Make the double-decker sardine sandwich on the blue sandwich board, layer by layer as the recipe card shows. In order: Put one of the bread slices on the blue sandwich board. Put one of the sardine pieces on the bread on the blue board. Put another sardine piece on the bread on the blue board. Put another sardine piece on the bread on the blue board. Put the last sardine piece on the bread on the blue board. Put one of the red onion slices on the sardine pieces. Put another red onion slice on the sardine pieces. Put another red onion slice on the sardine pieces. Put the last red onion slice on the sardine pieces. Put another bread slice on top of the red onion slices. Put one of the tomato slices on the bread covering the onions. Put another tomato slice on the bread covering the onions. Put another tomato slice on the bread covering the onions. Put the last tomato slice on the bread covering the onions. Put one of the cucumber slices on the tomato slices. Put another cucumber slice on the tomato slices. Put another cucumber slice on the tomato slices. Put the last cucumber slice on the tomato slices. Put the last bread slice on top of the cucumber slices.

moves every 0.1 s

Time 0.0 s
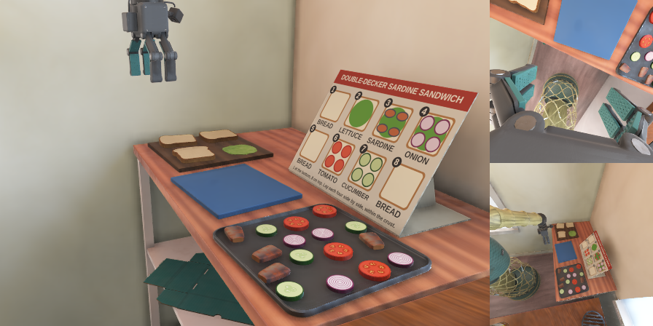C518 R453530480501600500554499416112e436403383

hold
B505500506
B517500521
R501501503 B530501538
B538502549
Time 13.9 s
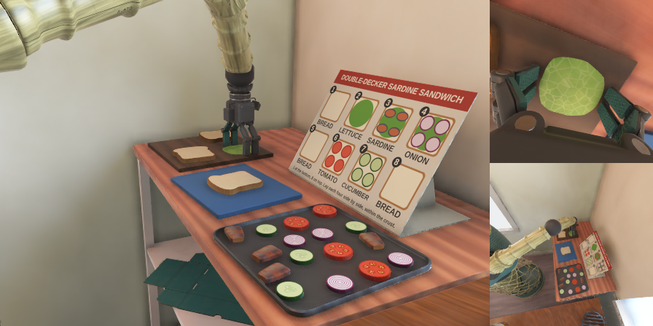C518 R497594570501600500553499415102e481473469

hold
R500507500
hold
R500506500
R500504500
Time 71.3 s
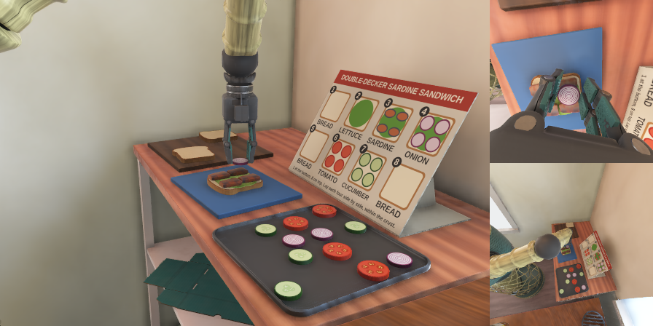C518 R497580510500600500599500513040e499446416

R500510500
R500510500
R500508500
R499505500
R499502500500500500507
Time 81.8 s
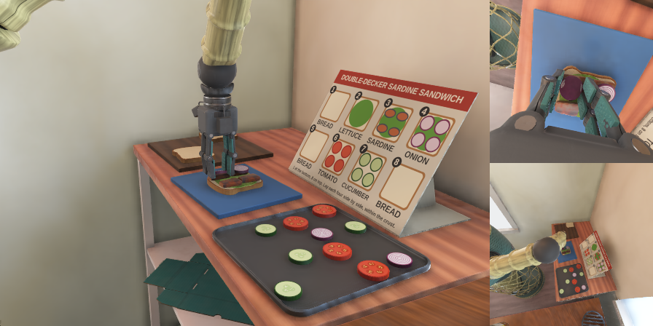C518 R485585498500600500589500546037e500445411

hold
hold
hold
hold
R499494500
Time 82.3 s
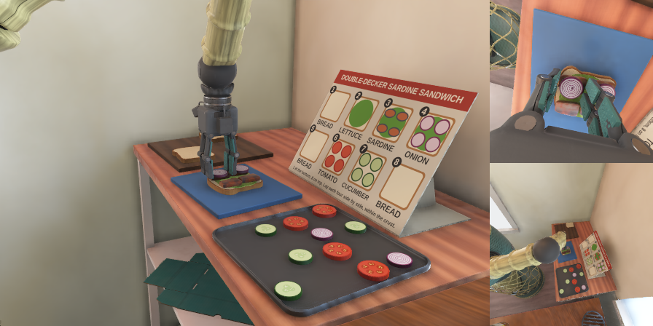C518 R485585498500600500589500546047e500445411

R500488498e501497491
R506484491
R515485482
R524489472
R531494463e508503454
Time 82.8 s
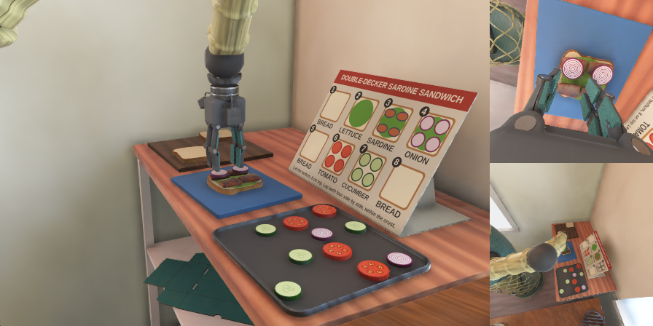C518 R491578491500600500589500546047e501443399

R534497459e509507450
R535500457e507508451
R535501458e505508453
R534502459e504510455
R534503459e503511457
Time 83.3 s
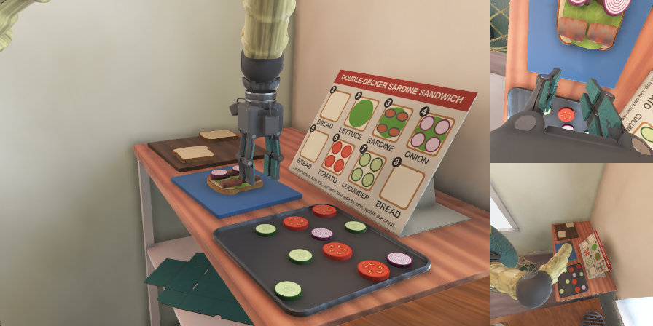C518 R510578468500600501589500546047e505448371

R534506458e501512458
R535507459e500514460
R534509460e500515462
R532511462e500515467
R528513465e500515472
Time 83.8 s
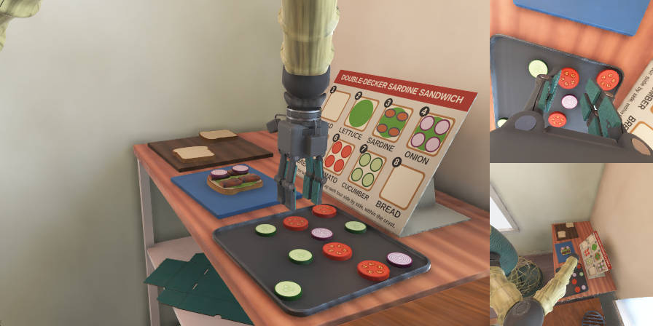C518 R529583445499600501589500546047e505456349

R522512473e500513480
R516510482e500509488
R509506491
R503502496
R500500499
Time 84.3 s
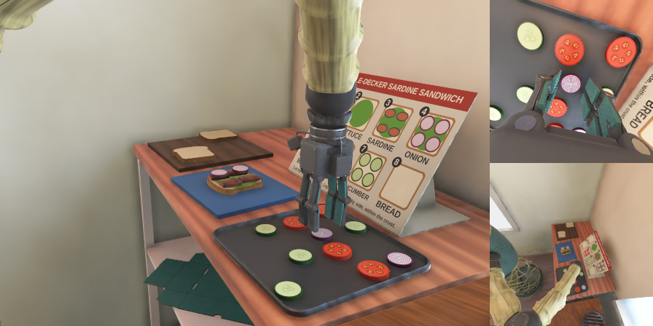C518 R536587436500600500589500546047e505461342

R500500500
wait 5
R499499501
hold
hold
hold
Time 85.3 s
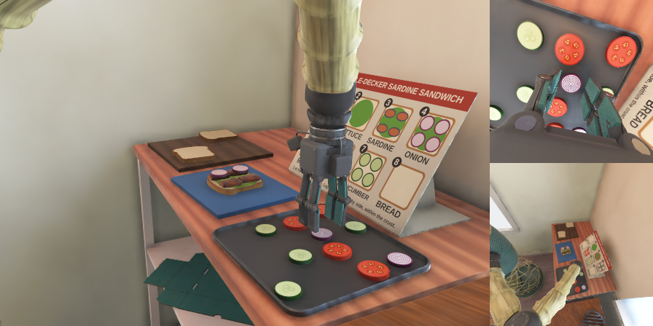C518 R536587436500600500589500546047e505461342

R500507501
R500514501
R500514500
R499511500
R499506500
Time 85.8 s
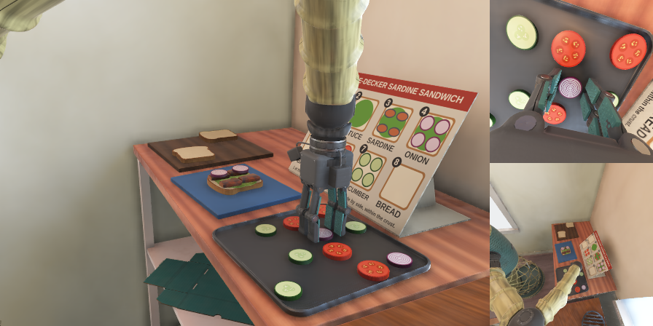C518 R537593436500600500589500546047e507462345

hold
hold
R499502500500500500490
hold
hold
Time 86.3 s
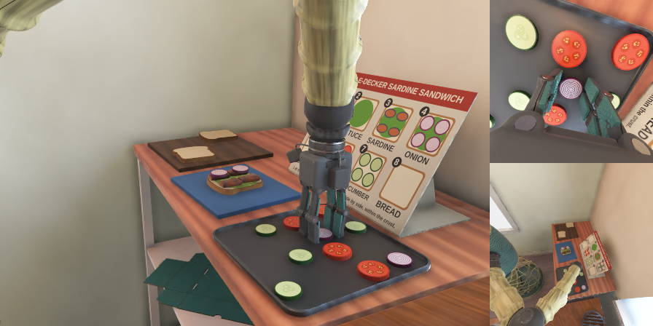C518 R537593436500600500589500546038e507462346

hold
R500502501
R500499501e500503496
R500496501
R499489500
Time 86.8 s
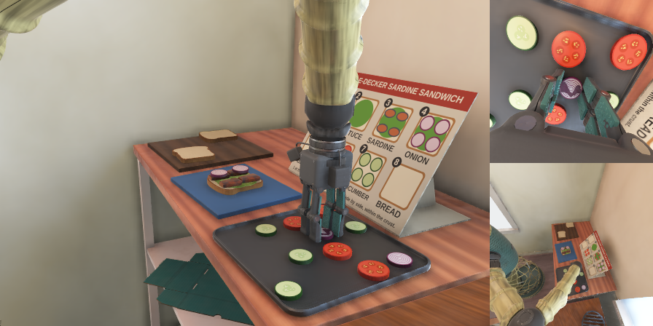C518 R537592436500600500589500546037e507463345

R498482502
R493477511
R488477522e498487511
R482480533e501486524
R478485542e502485535
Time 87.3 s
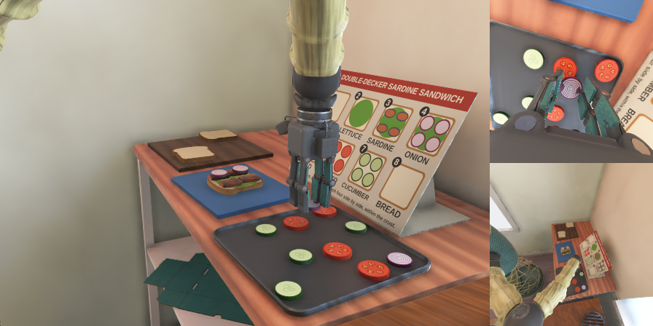C518 R531581447500600500589500546037e505456349

R475490546e502485542
R474493546e502488544
R474495546e502490544
R475497546e501493545
R475499546e499494547
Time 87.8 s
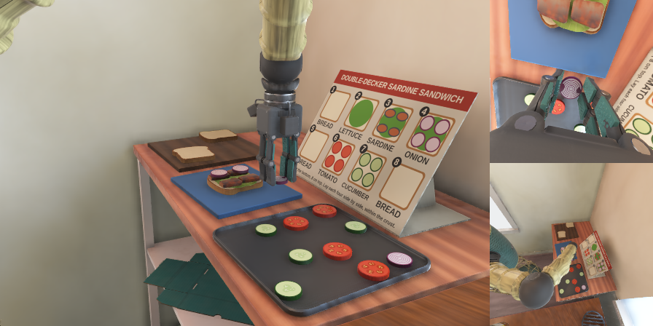C518 R517578472500600499589500546037e506449374

R475500546e498496545
R476502544e498499543
R478503540e498501540
R483503531
R488503522
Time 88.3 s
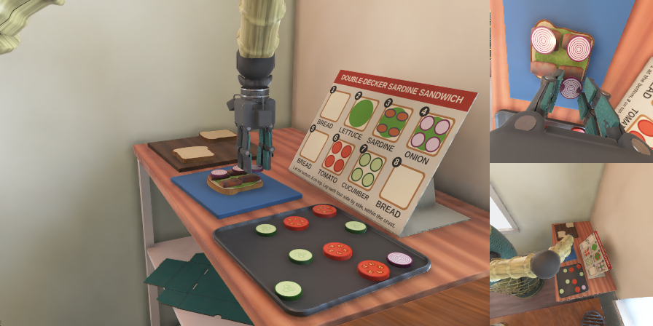C518 R505580493500600499589500546037e505448397

R493502512
R497501506
hold
hold
R500499500
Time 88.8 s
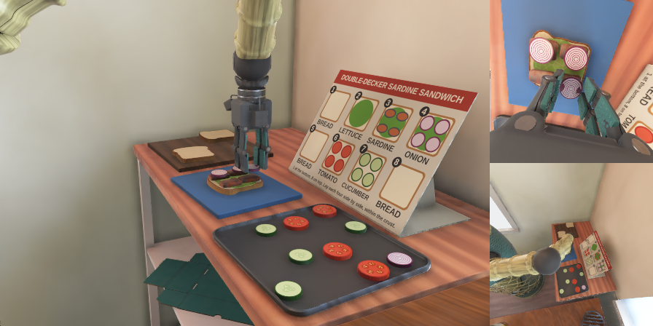C518 R504580496500600500589500546037e504448401

hold
hold
hold
hold
hold
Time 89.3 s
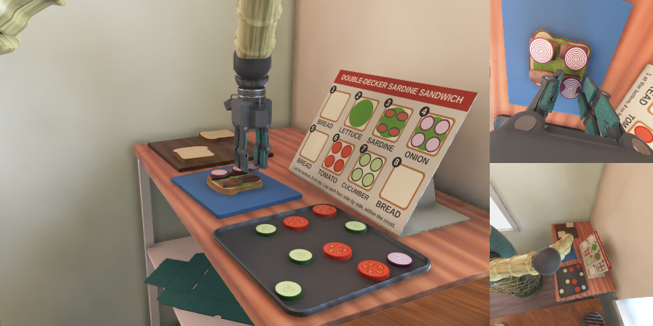C518 R504580496500600500589500546037e504448401

hold
R500500500
hold
hold
hold
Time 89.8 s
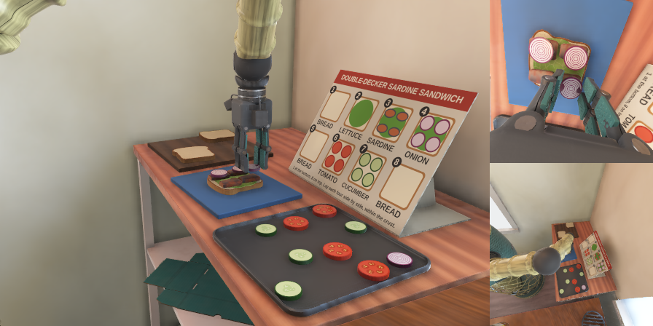C518 R504580496500600500589500546037e504448401

hold
hold
hold
hold
R499505500
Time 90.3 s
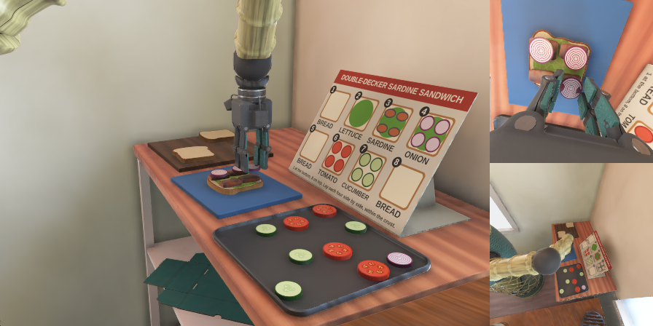C518 R504580496500600500589500546037e504448401

R499510500
R499511501
R500508501
R500504500
R500501500500500500509
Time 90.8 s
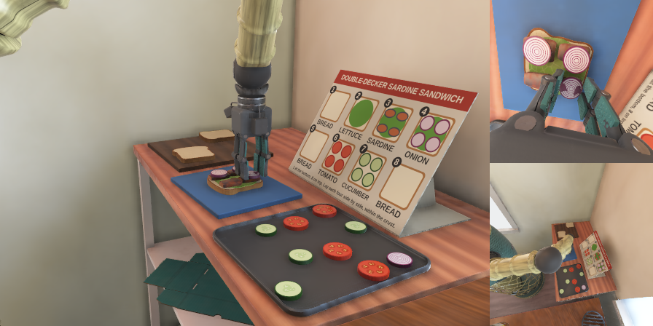C518 R504585496500600500589500546038e505450403

hold
hold
R499500500
R499499500
R500494500
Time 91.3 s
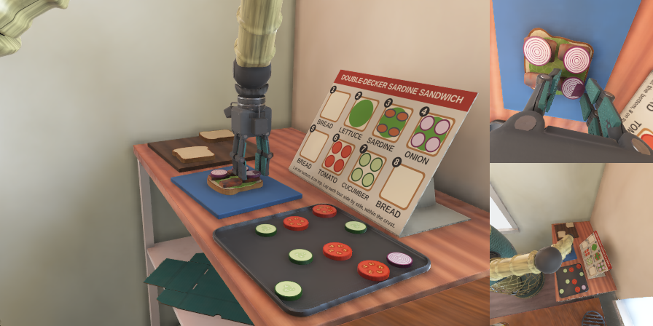C518 R504585496500600500589500546046e505450403

R501488499
R506485491e501496483
R512485482e503498473
R522490470500499500500e504500464
R529494462e505503457
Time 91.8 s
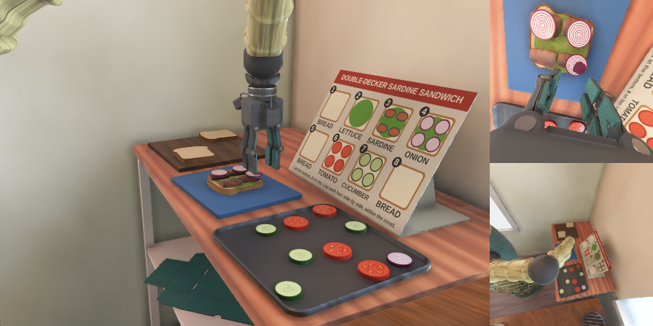C518 R512578486500600500589500547046e505448392

R531497458500499500500e505506454
R531498457500499500500e503507455
R531500457500498500500e502508456
R531500457e501509458
R531501458499499500500e501511460
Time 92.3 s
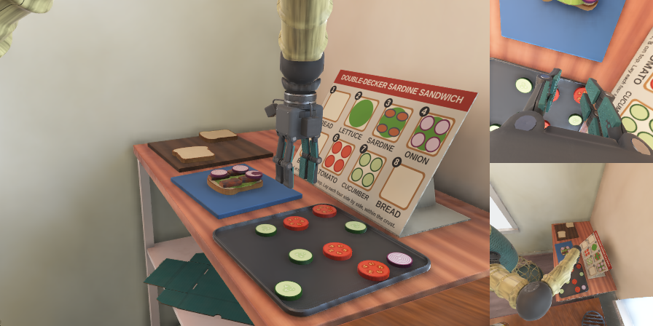C518 R529577462500600501587500549046e507453366

R531502458e499511461
R531503458499499499500e498513462
R531503458
R532504458500499500500
R531506458e497516467
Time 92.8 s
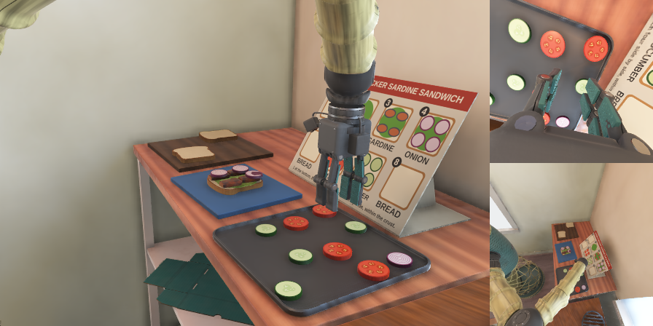C518 R547580439499600501586500550046e506460345

R531507458499499499500e497517469
R530509459499499499500e496516472
R529510461499499499500e497517476
R526510465499499500500
R520510473500499500500
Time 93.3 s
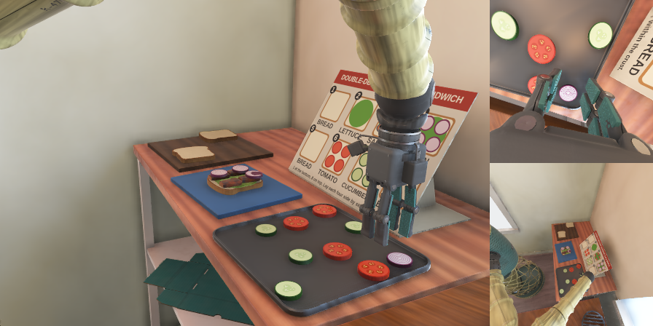C518 R562585417499600500585501552046e504470329

R514509481500499499500
R508505489499499499500
R503501496
R500500500
hold
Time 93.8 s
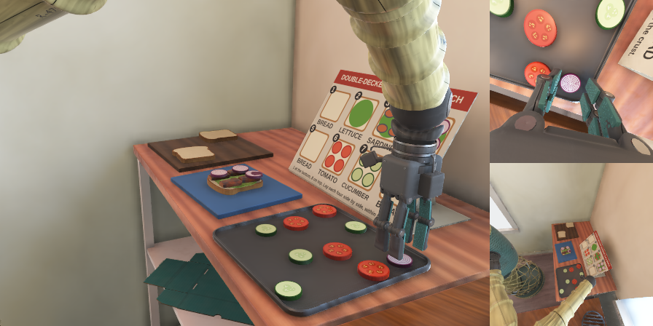C518 R566587413500600500585500553046e504473327

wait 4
R499499501
R499499501
hold
hold
R499506500
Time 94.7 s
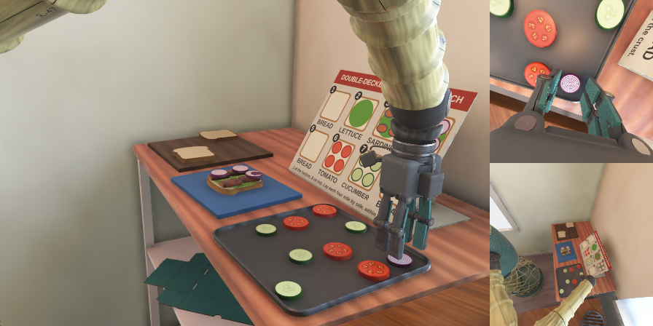C518 R566588413500600500585500553046e504472327

R499513499e502506500
R499514499e503508501
R499511500
R499506501
hold
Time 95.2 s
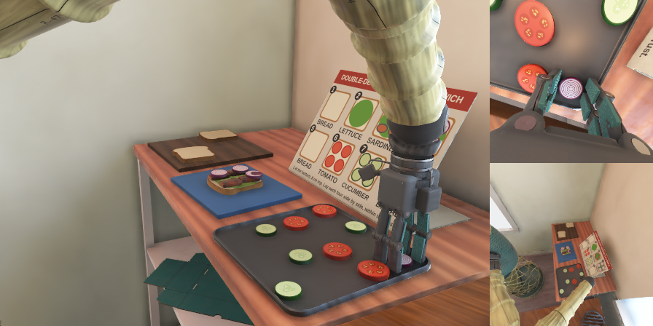C518 R565593413500600500585500553046e505475328

R499501501500500500490
R500501500500500500492
hold
hold
R499500500
R499498500
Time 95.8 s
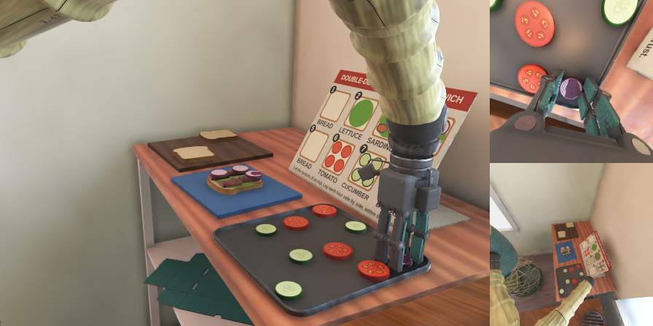C518 R565593413500600499585500553039e505475328

R499492501
R499484501
R494479506
R485479515500501500500
R476481525e498488506
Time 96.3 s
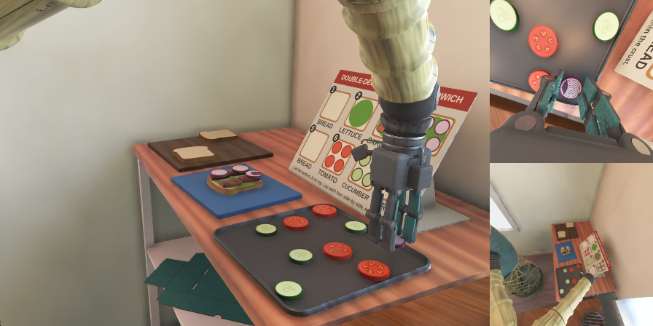C518 R561584417500600500585500552039e504471328

R468485532500501500500e500486512
R464489536e502483519
R462491538500501501500e503482524
R462494538e503483527
R462495539500501500500e503484529
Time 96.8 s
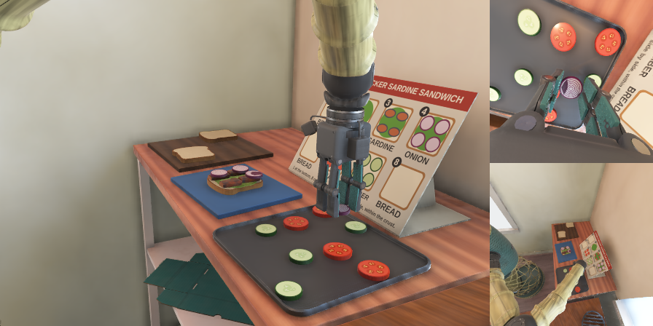C518 R543580435500600500586500551039e504461339

R462496538500501500500e503485530
R462497538e503485532
R462497538501501501500e502485535
R462498539e502486537
R462499538500501500500e501488539
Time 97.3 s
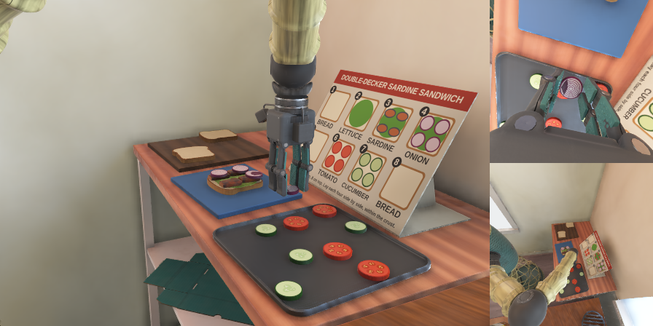C518 R521578458500600500587500549039e506452358

R463500538500502500500e500489540
R462501538e499490541
R463500538e498490543
R463502537501501501500e497491543
R465502535e495493541
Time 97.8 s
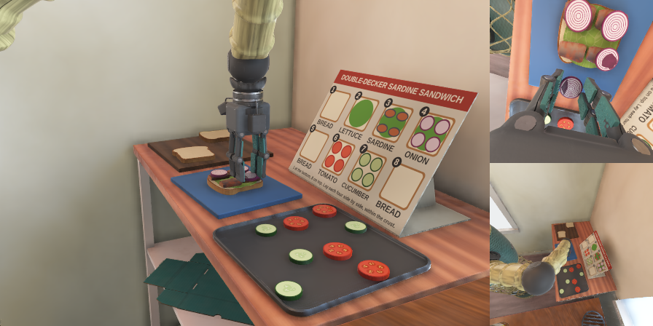C518 R500579479500600500588500547039e504446383

R470503529501501500500e495496535
R478502522500501500500e496498527
R486502515
R493501508
R498500503501501500500
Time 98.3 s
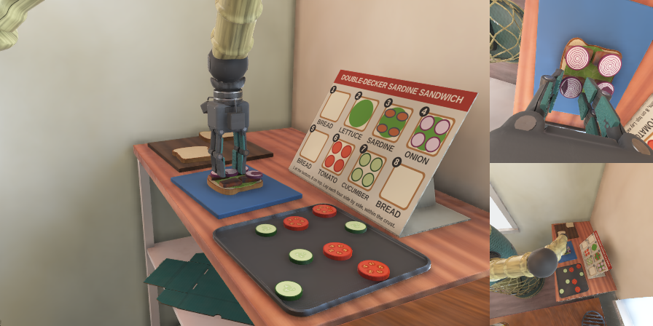C518 R491580488500600499589500546039e502445397

hold
R499500500
hold
R500500500
hold
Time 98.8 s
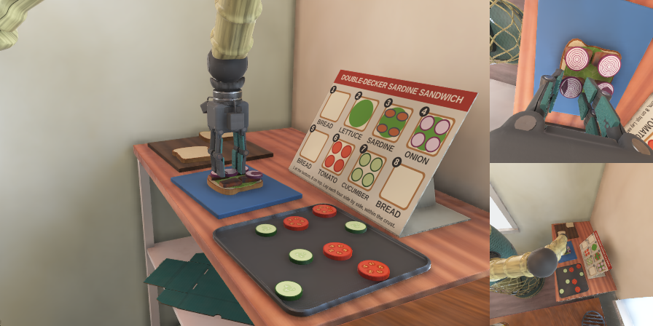C518 R491580488500600500589500546039e502444397

hold
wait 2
R500500500
R500500499
hold
hold
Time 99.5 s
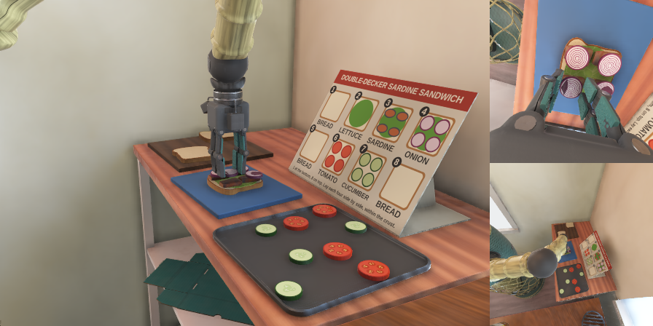C518 R491580487500600500589500546039e502444397

hold
hold
hold
hold
hold
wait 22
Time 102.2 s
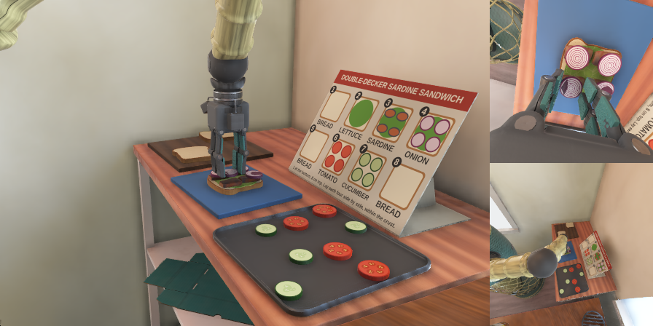C518 R491580488500600500589500546039e502444397

hold
hold
hold
hold
hold
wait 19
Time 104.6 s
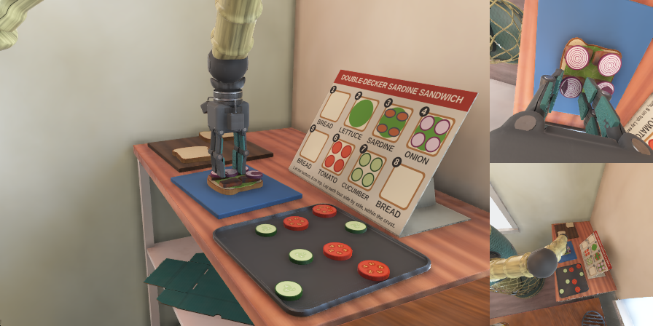C518 R491580488500600500589500546039e502444397

hold
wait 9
R500505501
R499510501
R499510501
R500507500
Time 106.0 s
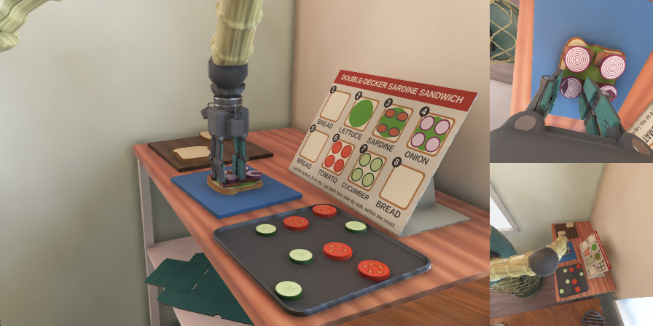C518 R491584488500600500589500546039e503446399

R500504500
R499502500500500500508
R499501500
hold
hold
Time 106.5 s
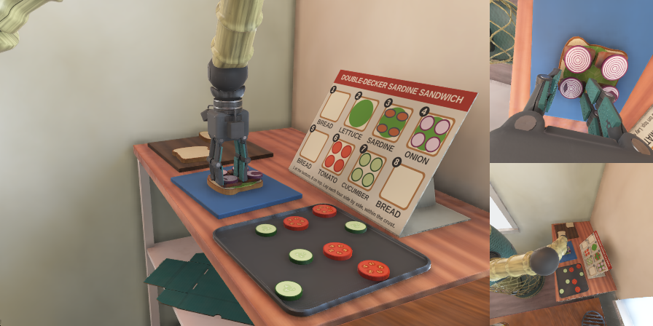C518 R491585488500600500589500546047e503446400

R500499500
R500494500
R499488502e500497493
R495484510
R491484521
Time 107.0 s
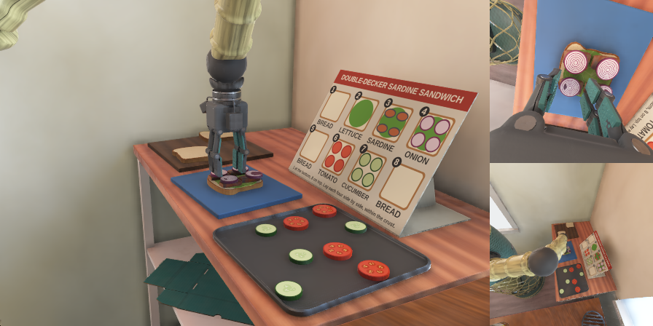C518 R490580490500600500589500546047e502445399

R485489536500501500500
R480494548500502500540e491502542
R478499552500501500540e491506547
R479502551500501500540e489507548
R479504551500502500540e488509548
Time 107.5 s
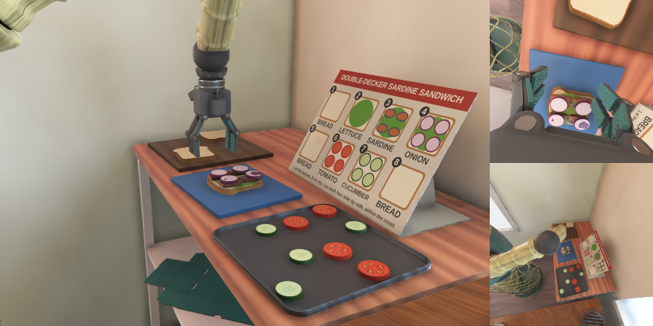C518 R479578516500600499590500543092e497445421

R478505551501501500526e487512547
R478508551501501500500e486514546
R480511550
R482514546501501500500
R483516541501501500500
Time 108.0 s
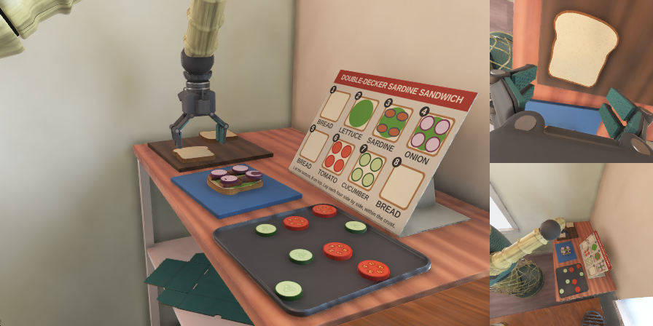C518 R469583541500600499591500542112e489454446

R486515532501502500500e490518529
R491513522
R496509511
R499504505
hold
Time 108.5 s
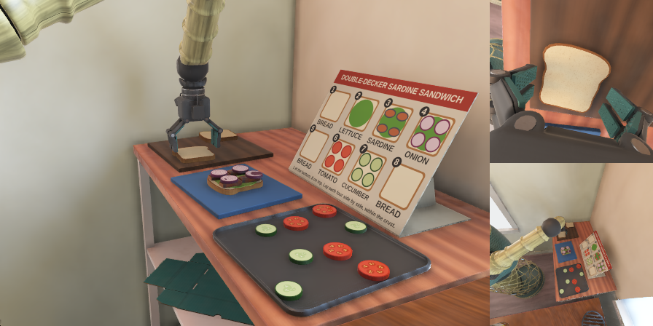C518 R465589552500600500592500540112e485460457

R500500500500501500500
hold
R500500500
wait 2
R499504500500499500500
R499508500500498500500
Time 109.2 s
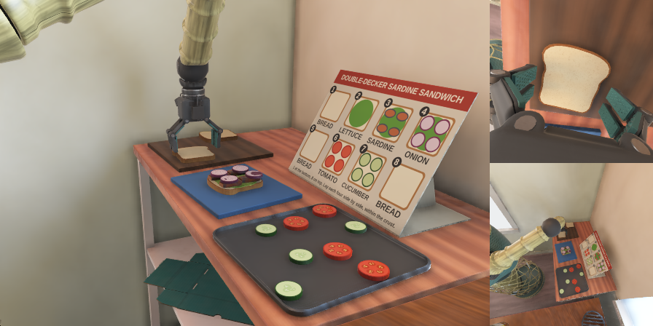C518 R465589552500600500592500539112e485460457

R499508500
R499505500
R499503500
hold
R500500500
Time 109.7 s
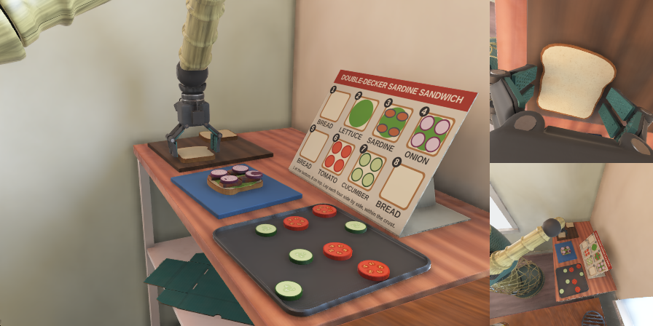C518 R464592552500600500591500541112e485462458

R500500500500500500464
hold
hold
hold
hold
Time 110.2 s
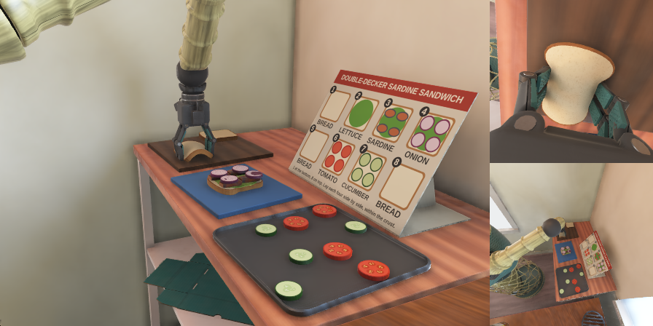C518 R464592552500600500591500541076e485462458

hold
hold
R500501500
R500502500
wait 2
R500500500
R500498500
R500493500
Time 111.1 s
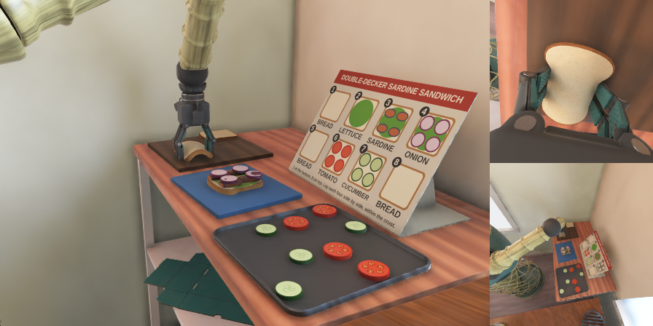C518 R464592552500600500591500541076e485462458

R500488499500501500500
R501483497500505500500e501490492
R503479493500509500500
R508480485500514500500
R511482477500517500500
